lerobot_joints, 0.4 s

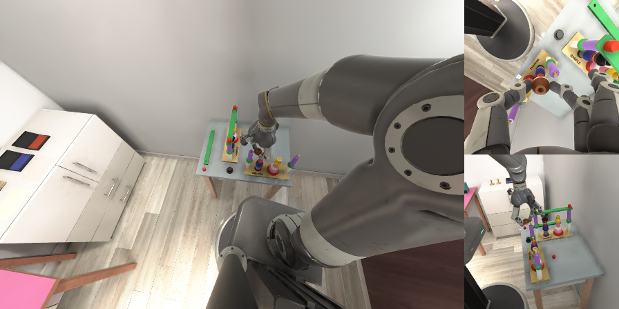R joints -30 3 -2 133 -12 51 -32, 377 173 259, 0 1 -100, 69 72 1, 32, tips 0 -30 175, 30 96 176, 0 25 178, -30 95 176. Torso joints 771. Camera 2 176 872, 46 15 -88, 31 -95 0
{"j1.pos": -29.8, "j2.pos": 2.9, "j3.pos": -1.5, "j4.pos": 133.1, "j5.pos": -12.5, "j6.pos": 51.0, "j7.pos": -32.1, "grip.pos": 21, "thumb_x.pos": 0.0, "thumb_y.pos": -30.1, "thumb_z.pos": 175.5, "index_x.pos": 30.3, "index_y.pos": 96.2, "index_z.pos": 175.7, "middle_x.pos": 0.0, "middle_y.pos": 24.8, "middle_z.pos": 177.7, "ring_x.pos": -30.3, "ring_y.pos": 95.2, "ring_z.pos": 176.2, "t1.pos": 771.2}

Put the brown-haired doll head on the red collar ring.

{"j1.pos": -26.4, "j2.pos": 8.0, "j3.pos": -3.6, "j4.pos": 132.1, "j5.pos": -11.3, "j6.pos": 46.7, "j7.pos": -37.7, "grip.pos": 11, "thumb_x.pos": 0.0, "thumb_y.pos": -20.7, "thumb_z.pos": 172.8, "index_x.pos": 30.3, "index_y.pos": 94.2, "index_z.pos": 176.3, "middle_x.pos": 0.0, "middle_y.pos": 11.0, "middle_z.pos": 173.6, "ring_x.pos": -30.3, "ring_y.pos": 94.6, "ring_z.pos": 176.6, "t1.pos": 771.2}
